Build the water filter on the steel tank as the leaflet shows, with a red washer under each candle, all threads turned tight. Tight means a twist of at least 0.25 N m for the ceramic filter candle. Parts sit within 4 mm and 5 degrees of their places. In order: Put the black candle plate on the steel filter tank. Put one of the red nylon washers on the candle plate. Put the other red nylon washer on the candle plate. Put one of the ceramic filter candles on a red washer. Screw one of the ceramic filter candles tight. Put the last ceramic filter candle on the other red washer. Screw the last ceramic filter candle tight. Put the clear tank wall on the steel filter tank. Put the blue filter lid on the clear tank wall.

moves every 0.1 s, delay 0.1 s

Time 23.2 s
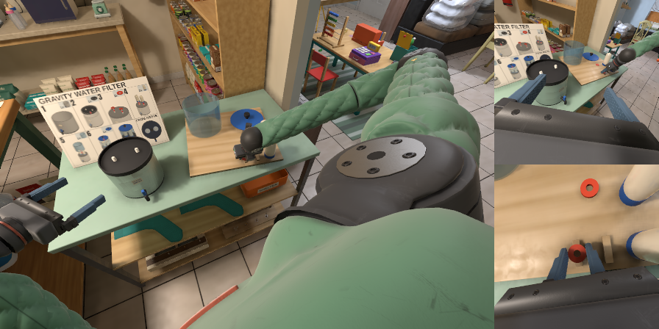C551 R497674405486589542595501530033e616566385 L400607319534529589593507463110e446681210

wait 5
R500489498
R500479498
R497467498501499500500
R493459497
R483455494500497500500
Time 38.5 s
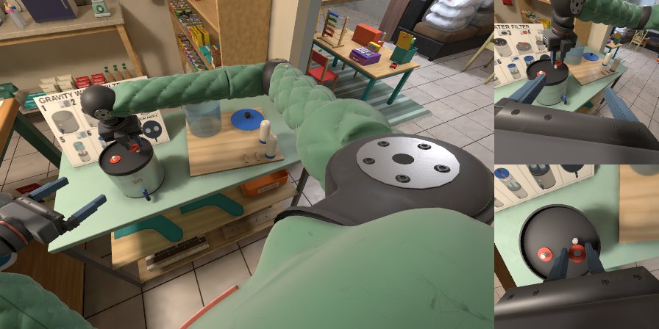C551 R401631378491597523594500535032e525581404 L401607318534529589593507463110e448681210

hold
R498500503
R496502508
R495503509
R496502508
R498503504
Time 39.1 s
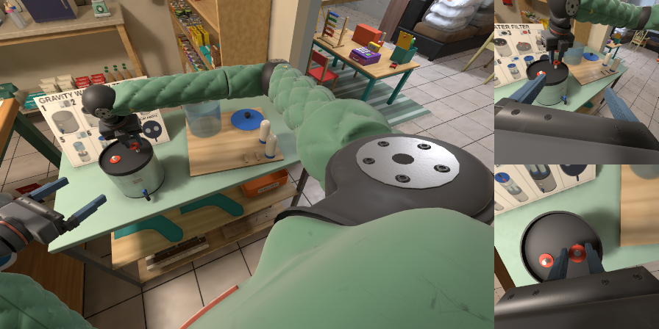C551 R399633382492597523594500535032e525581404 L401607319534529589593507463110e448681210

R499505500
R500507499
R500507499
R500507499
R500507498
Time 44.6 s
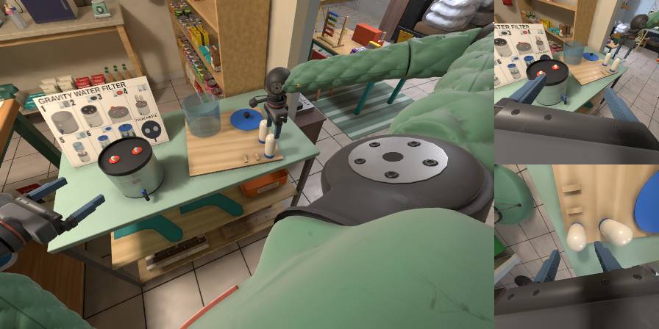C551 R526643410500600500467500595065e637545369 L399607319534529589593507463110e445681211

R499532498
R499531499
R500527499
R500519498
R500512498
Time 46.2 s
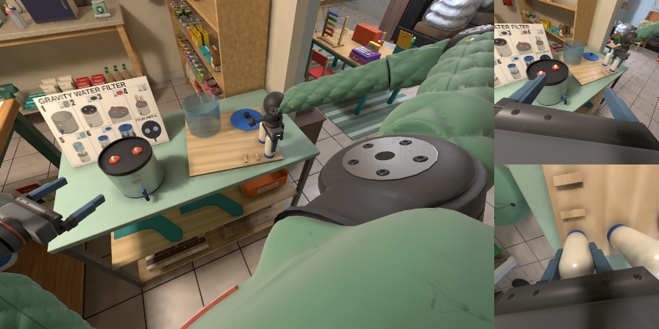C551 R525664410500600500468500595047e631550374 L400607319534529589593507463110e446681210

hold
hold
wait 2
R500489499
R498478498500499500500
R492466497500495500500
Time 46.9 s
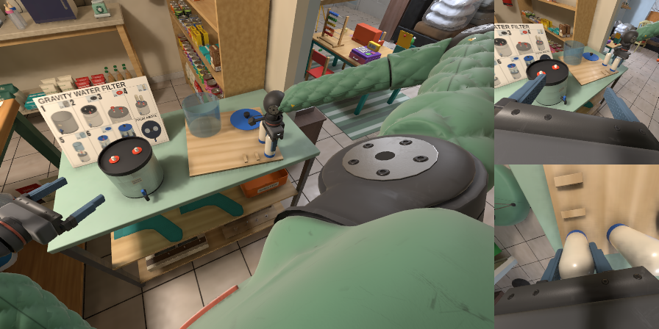C551 R525661410500600500467500595047e632550374 L400607319534529589593507463110e446681210

R483459494500490500500
R470458492500484500500
R460465489500479500500
R453472488500475500500
R451478487500473500500e466516527
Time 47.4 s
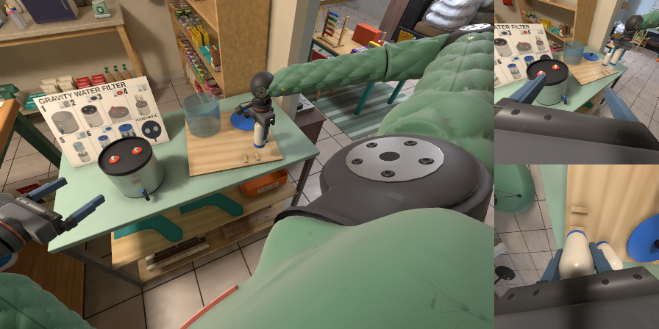C551 R510642406500600500442500582047e629550377 L399607319534529589593507463110e445681211

R449481486500472500500e462515528
R448482486500471500500e457514529
R449485485500471500500
R448485485500472500500
R447486485500472500500
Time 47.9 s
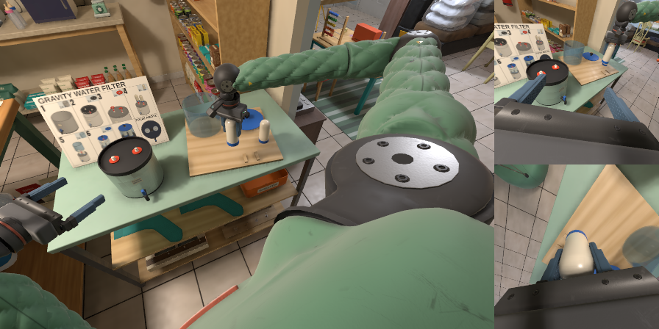C551 R483634399501600500408500540047e609558390 L400607318534529589593507463110e446681210

R447486486500471501500
R447485486500471501500
R447485485500472500500
R448486485500472500500e444506517
R448486485500472501500e444503514
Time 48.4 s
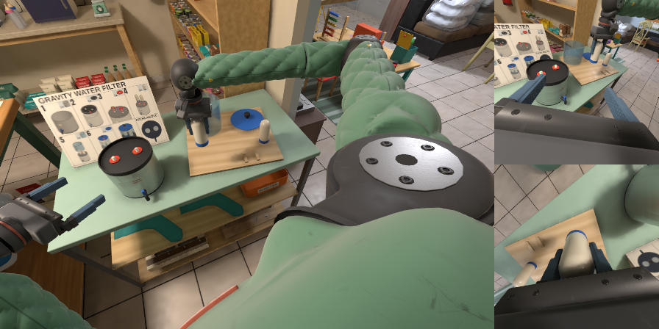C551 R454627392501600500401501486047e582564402 L400607318534529589593507463110e446681210

R449486486500472501500e444504511
R449485486500472500500e442504509
R448485486500472500500e441502507
R448486486501472501500e444498505
R447485485501471501500
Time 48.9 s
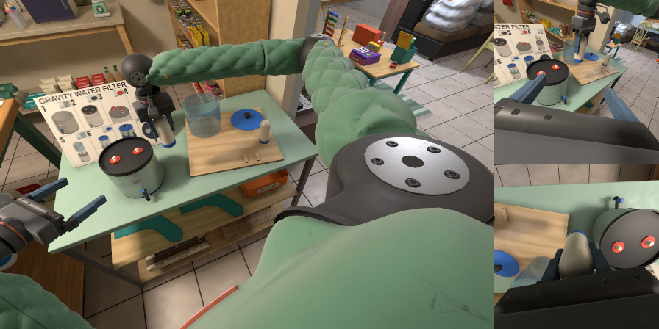C551 R426621385501600499422500437047e552565408 L401607318534529589593507463110e447681210

R449486486500472500500
R449486486500472500500
R448487485500472501500
R448488485500472501500
R449491486501473501500
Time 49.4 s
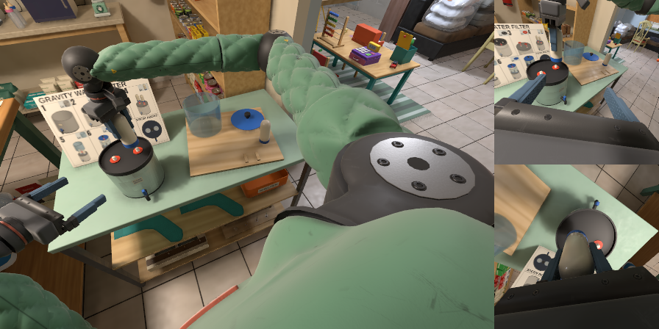C551 R397614377500600499467500406047e522563407 L401607318534529589593507463110e448681210

R452497487501477501500
R457502488500481501500
R473509492500488500500
R489513496501493500500
R499509498
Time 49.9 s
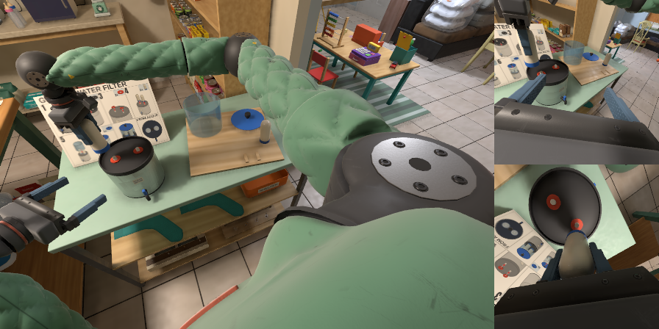C551 R377616372501600500501500400047e500563402 L402607319534529589593506463110e449681210

R501503498500499501500
R501500499
hold
hold
hold
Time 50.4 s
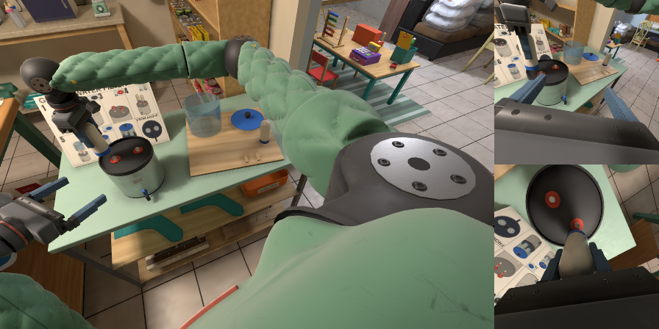C551 R376619372500600500504500400047e499564402 L401607318534529589593507463110e448681210

hold
hold
hold
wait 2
R507500496
R514502495
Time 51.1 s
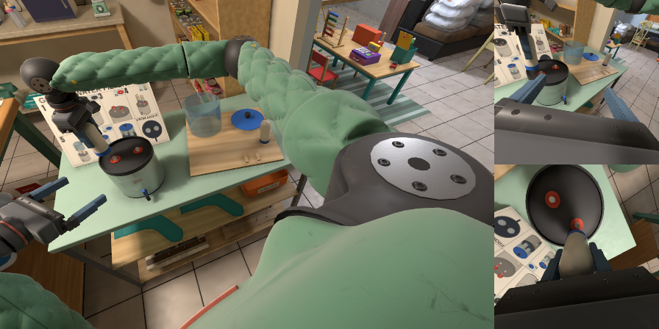C551 R376619372500600500503500400047e499564402 L401607318534529589593507463110e448681210

R517502495
R515502495
R508504496
R502506498
R500508499
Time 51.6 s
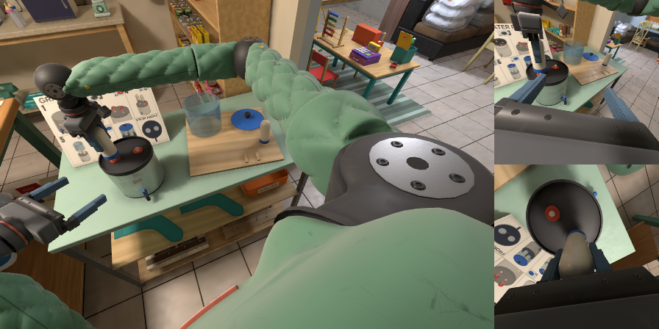C551 R383622370500600500503500400047e504566403 L401607318534529589593507463110e448681210

R499508499
R500507498
R501505498
hold
hold
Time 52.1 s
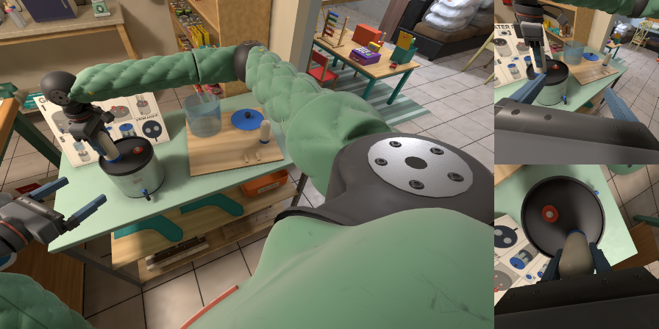C551 R383626370500600500503500400047e505568403 L401607318534529589593507463110e448681210

hold
R500500499500522500500
R500500499500545500500
R500500499500553499500
R500500498500553499500
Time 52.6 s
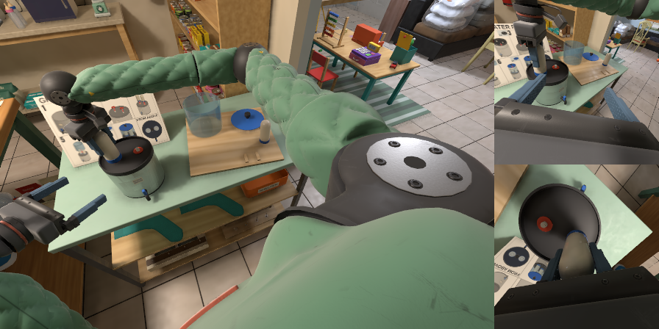C551 R383626370500600500462500408047e505569403 L401607319534529589593507463110e448681210

R500500498500554500500
R501500498500553499500
R501500499500554499500
R500500498500553500500
R500500498500554500500
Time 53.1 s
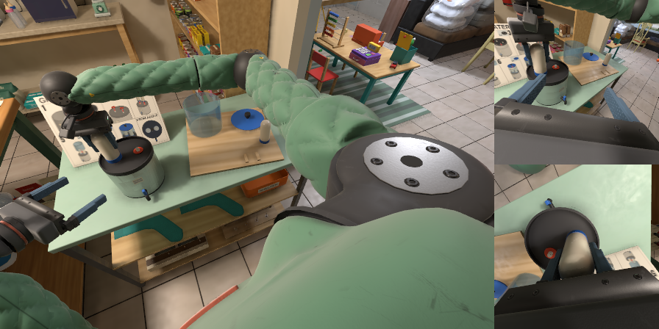C551 R383626370500600500402500483047e505574402 L401607319534529589593507463110e448681210

R500500498500555500500
R500500498499556500500
R500500498499556500500
R500500498500556500500
R500500498500556500500
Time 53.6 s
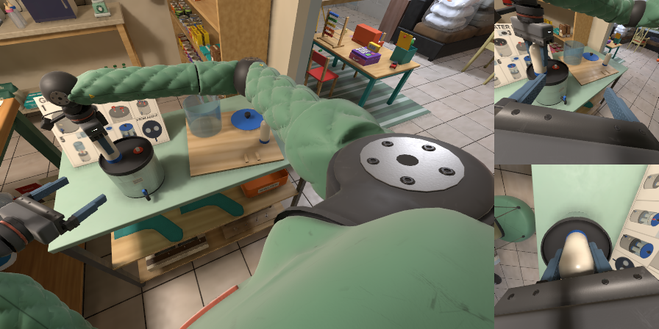C551 R383626370500600501436500577047e505579401 L401607319534529589593507463110e448681210

R500500498499556500500
R500500498500557500500
R500500498500556500500
R500500498500556500500
R500500498500557500500
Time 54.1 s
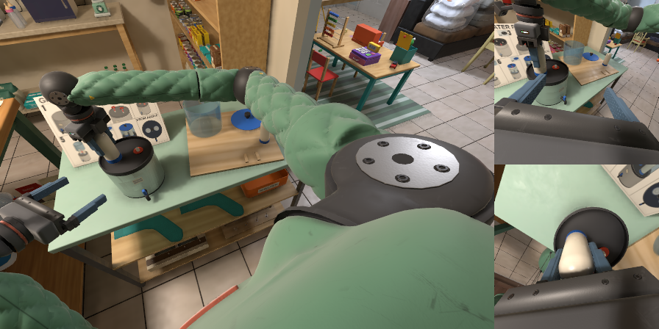C551 R383626370500600500535500594047e504585399 L401607319534529589593507463110e448681210

R500500498500555500500
R500500498500557500500
R500500498500556500500
R500500498500555500500
R500500498500557500500
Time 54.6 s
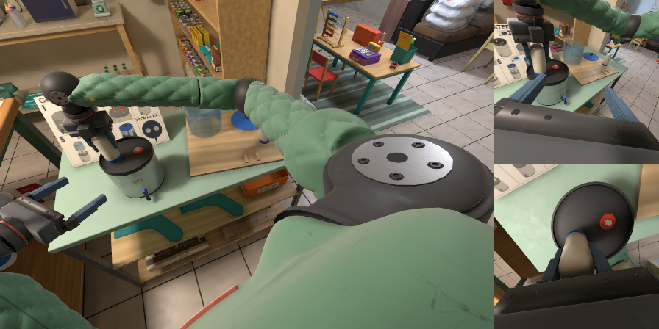C551 R383626370500600500599500516047e504592397 L401607319534529589593507463110e448681210

R500500498500556500500
R500500498500557500500
R500500498500557500500
R500500498500549500500
R500500498500529500500
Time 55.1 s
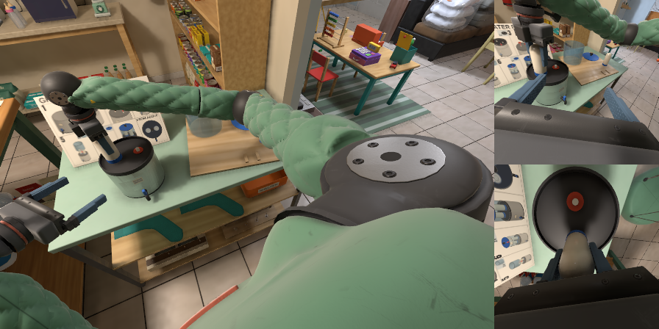C551 R383626370500600500564500423047e503601393 L401607319534529589593507463110e448681210

R500501498500513500513
R500501498500505500500
hold
hold
hold
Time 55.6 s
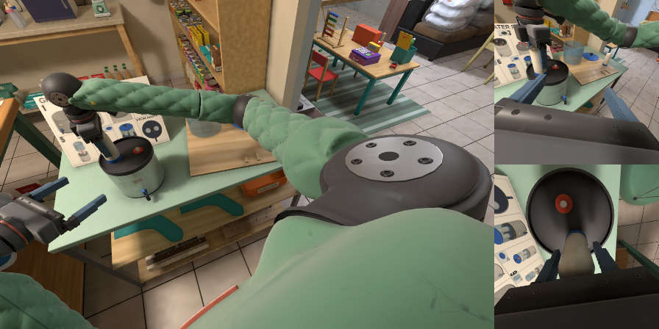C551 R383627370500600500548500412060e503603391 L401607319534529589593507463110e448681210

hold
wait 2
R500496499501477500500
R500495498501453500500
R500496498500446500500
R500498498500446500500
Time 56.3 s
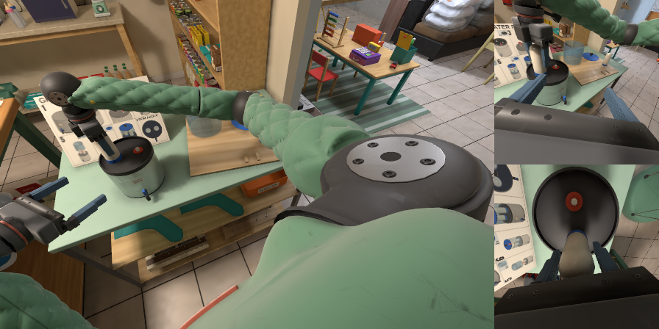C551 R383626370500600500575500434060e503600393 L401607319534529589593507463110e448681210

R500499499500445500500
R500498499500444500500
R500498499500446500500
R500498498500446500500
R500498498500444500500
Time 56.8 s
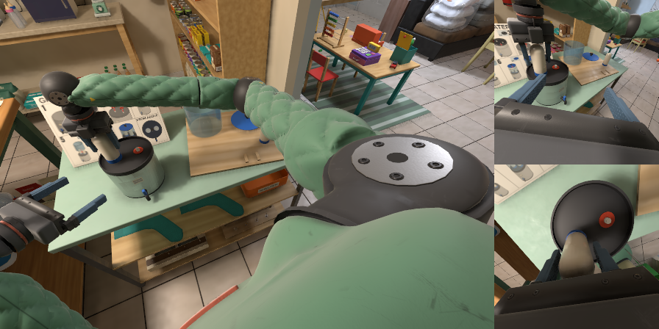C551 R383626370500600500595500531060e504591397 L401607319534529589593507463110e448681210

R500498498500444500500
R500499499500444500500
R500498499500445500500
R501498498500445500500
R500498498500444500500
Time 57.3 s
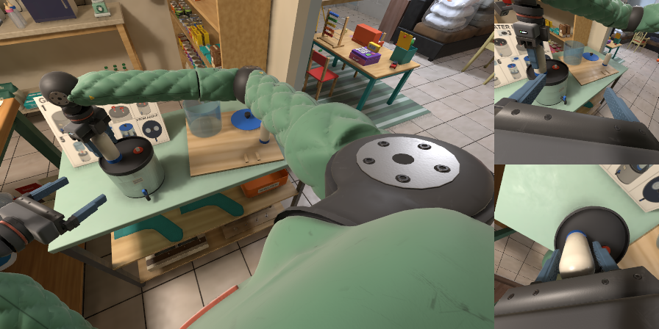C551 R383626370500600500520500598060e505583399 L401607319534529589593507463110e448681210

R500498499500444500500
R500499498499445500500
R500498498499445500500
R500498499500444500500
R500498499500444500500
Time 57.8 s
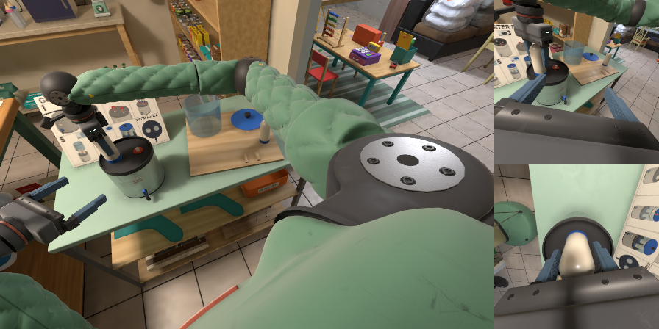C551 R383626370500600500425500566060e505578401 L401607319534529589593507463110e448681210

R500498498500445500500
R500498498500448500500
R500498498500466500500
R500499499500484500460
R500499499500495500460
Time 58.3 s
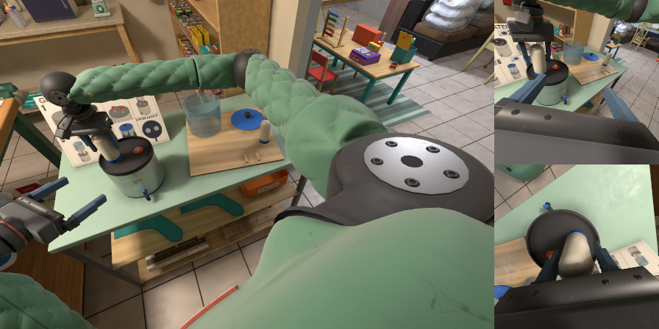C551 R383626370500600500402500480060e505573402 L401607319534529589593507463110e448681210

R500498499500499500460
R500498498500500500460
R500498498500504500490
R500499498500523500490
R500500498500544500490
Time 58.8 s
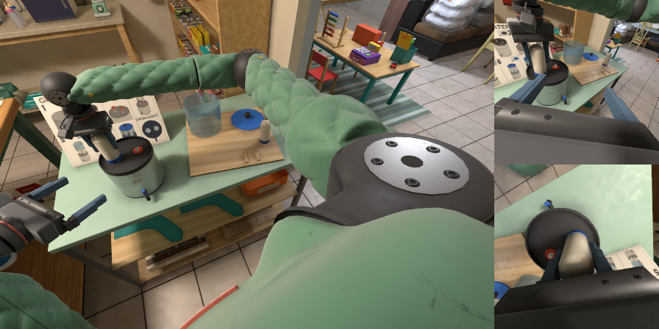C551 R383626370500600500403500477047e505573402 L401607318534529589593507463110e448681210

R500501498500554500500
R500501498500555500500
R500501498500555500500
R500501498500556500500
R500501498500555500500
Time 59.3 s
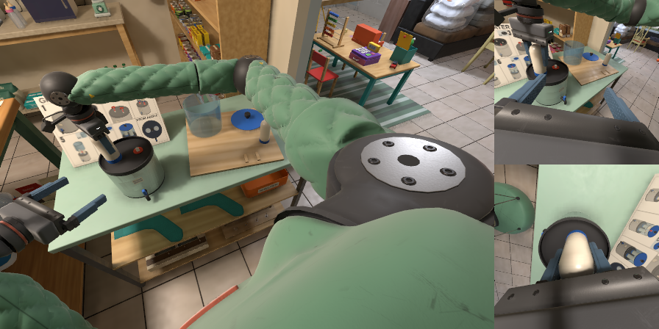C551 R383626370500600500425500566047e505578401 L401607319534529589593507463110e448681210

R500501498500557500500
R500501498500555500500
R500501498500555500500
R500501498500556500500
R500501498500556500500
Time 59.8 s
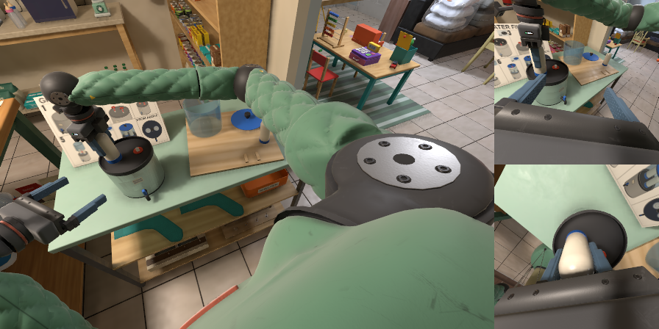C551 R383626370500600500520500598047e505584399 L401607319534529589593507463110e448681210

R500501498500554500500
R500501498500555500500
R500501498500555500500
R500501498500555500500
R500501498500555500500
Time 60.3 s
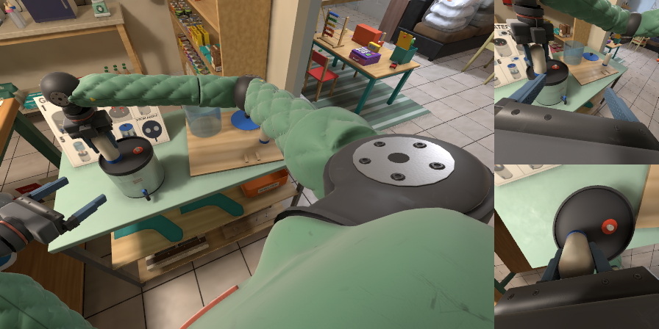C551 R383626370500600500595500530047e504591397 L401607319534529589593507463110e448681210

R500501498500555500500
R500501498500556500500
R500501498500556500500
R500501498500553500500
R500501498500535500500
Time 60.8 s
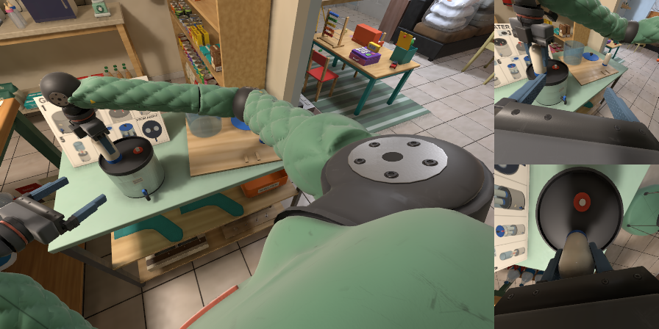C551 R383627370500600500574500433047e503599394 L401607319534529589593507463110e448681210

R500500498500515500512
R500500498500506500500
hold
hold
hold
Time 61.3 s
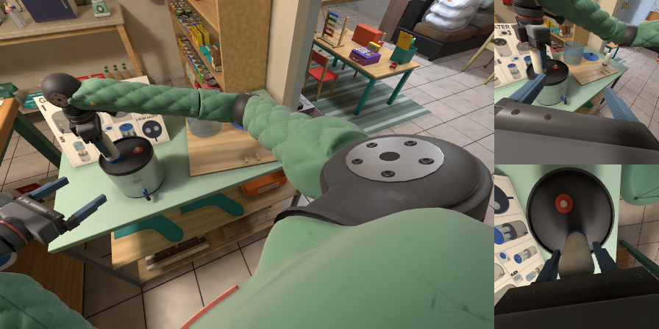C551 R383627370500600500547500412059e503602392 L401607319534529589593507463110e448681210

hold
R500497498500476500500
R500496498500453500500
R500496499500445500500
R500498499500445500500
R501498498500445500500
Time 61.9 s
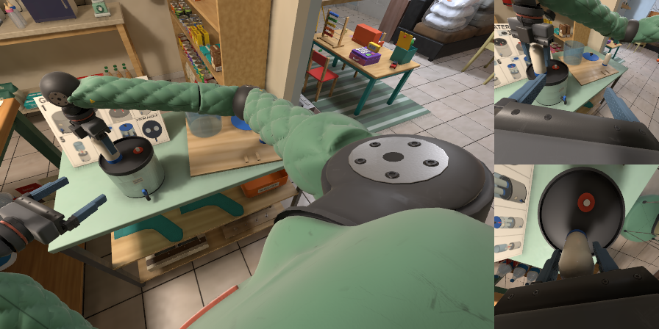C551 R383626370500600500591500459059e503597394 L401607319534529589593507463110e448681210

R500498498500444500500
R500498499500445500500
R500498499500446500500
R500498498500444500500
R500498498500445500500
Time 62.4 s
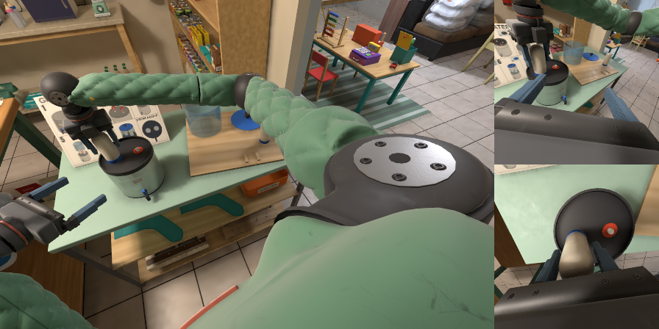C551 R383626370500600500580500560059e504589398 L401607319534529589593507463110e448681210

R500499499500446500500
R501499499500444500500
R500498498499445500500
R500497498500445500500
R500498498500446500500
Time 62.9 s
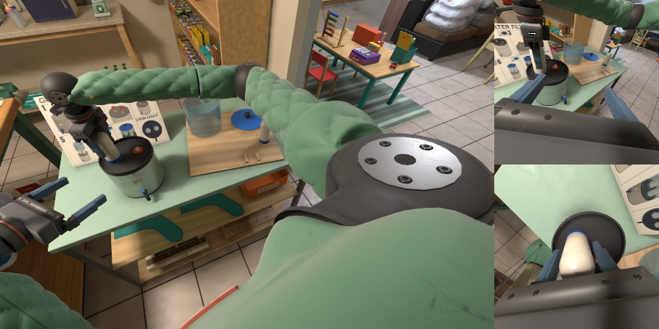C551 R383626370500600500488500599059e505582400 L401607319534529589593507463110e448681210

R500499499500446500500
R500498499500446500500
R500499498500444500500
R500498498500444500500
R500498498500445500500
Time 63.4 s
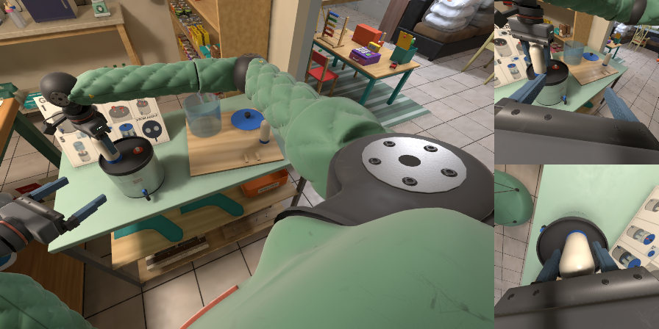C551 R383626370500600500408500538059e505576401 L401607319534529589593507463110e448681210

R500498499499449500500
R500499499500466500500
R500498499500485500460
R500498498500495500460
R500498498500499500460
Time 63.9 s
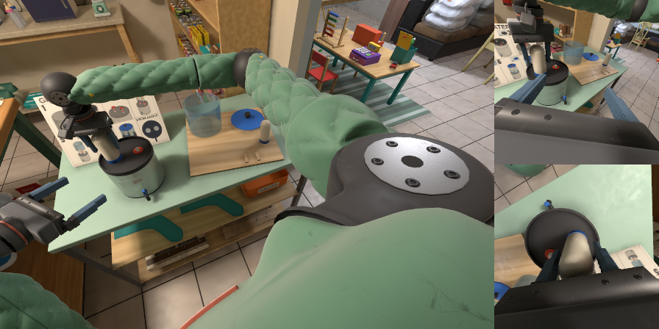C551 R383626370500600500403500476058e505573402 L401607319534529589593507463110e448681210

R500498498500500500460
R500499498500504500490
R500500498500523500490
R500501498500544500490
R500501498500555500500
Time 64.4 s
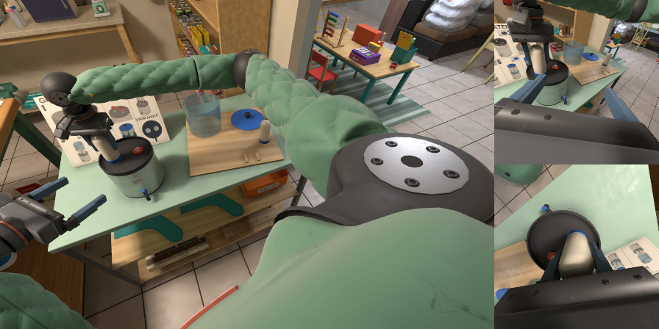C551 R383626370500600500400500499047e505573402 L401607318534529589593507463110e448681210

R501501498500556500500
R501501498500555500500
R500501498500556500500
R500501498500557500500
R500501498500555500500
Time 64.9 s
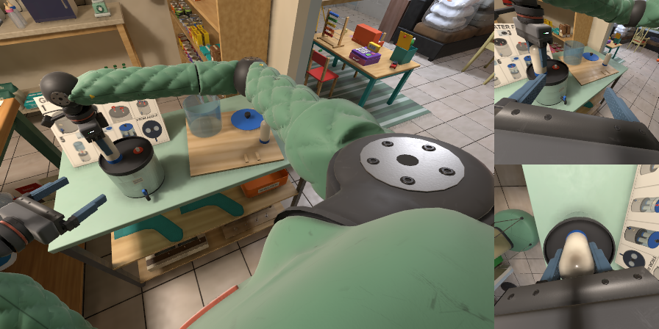C551 R383626370500600500448500586047e505578401 L401607319534529589593507463110e448681210

R500501498500557500500
R500501498500557500500
R500501498500556500500
R500501498500556500500
R500501498500556500500
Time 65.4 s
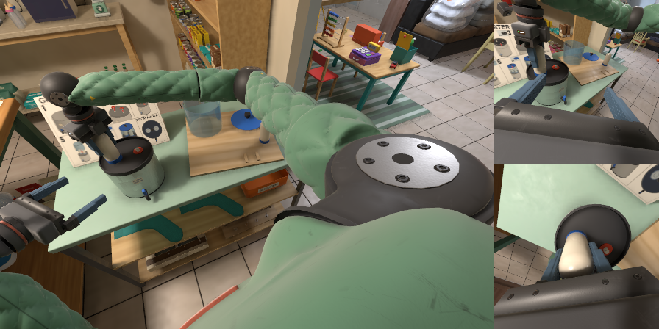C551 R383627370500600500549500587047e505585399 L401607319534529589593507463110e448681210

R500501498500556500500
R500501498500556500500
R500501498500556500500
R500501498500555500500
R500501498500556500500
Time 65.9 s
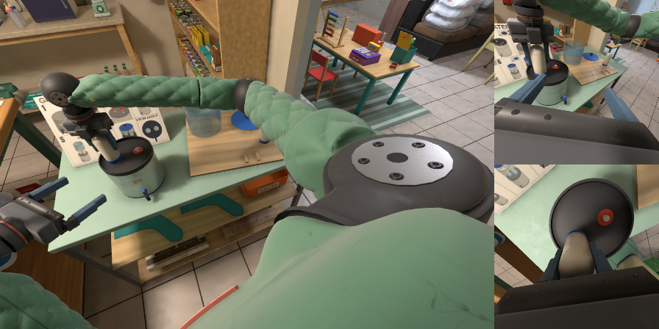C551 R383627370500600500600500500047e504592397 L401607319534529589593507463110e448681210

R500501498500555500500
R500501498500556500500
R500501498500553500500
R500501498500535500500
R500501498500518500512
